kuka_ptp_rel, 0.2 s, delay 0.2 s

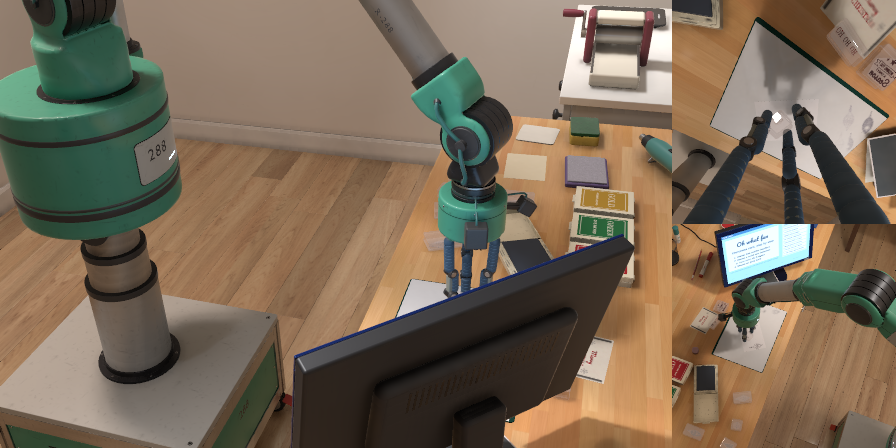R joints 15 39 34 66 0 41 90, 819 -211 59, 0 0 -100, 97 -26 0, 37. Torso joints 159. Camera 957 -1205 826, -29 80 -53, 95 31 -4

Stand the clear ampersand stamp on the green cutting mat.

PTP_REL {A1 0.25, A2 0.58, A3 0.15, A4 -0.27, A5 -0.01, A6 -0.45, A7 -0.24}
GRIP(33.9)
